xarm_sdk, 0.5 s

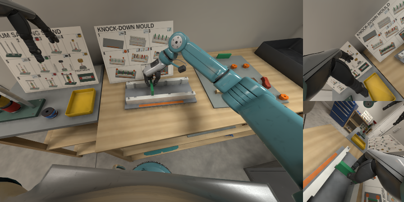R 531 33 909, 0 2 -100, -18 98 2, 1, tips 15 35 124, 16 56 126, 6 45 63. L 466 365 1121, 0 0 -100, -97 -25 0, 96, tips 15 12 123, 21 -106 124, 4 -106 125. Base. Camera 163 5 1292, 57 4 -82, 7 -100 0
right.set_servo_cartesian([531.0, 33.0, 909.2, 178.7, 0.5, -169.7])
right.set_gripper_position(7)
right.move_thumb(15.3, 34.8, 124.2)
right.move_index(16.0, 56.3, 125.7)
right.move_middle(6.4, 44.8, 62.8)
left.set_servo_cartesian([466.0, 364.9, 1121.4, -180.0, -0.1, -75.5])
left.set_gripper_position(850)
left.move_thumb(15.2, 12.0, 123.1)
left.move_index(21.2, -105.7, 124.2)
left.move_middle(4.1, -106.2, 125.3)
base.move(0.0, 0.0, 0.0)

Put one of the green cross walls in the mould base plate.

right.set_servo_cartesian([531.4, 33.0, 901.0, 178.4, 0.4, -169.7])
right.set_gripper_position(0)
right.move_thumb(16.3, 48.2, 119.5)
right.move_index(18.2, 42.5, 120.2)
right.move_middle(6.4, 44.8, 62.6)
base.move(0.0, -0.1, 0.0)
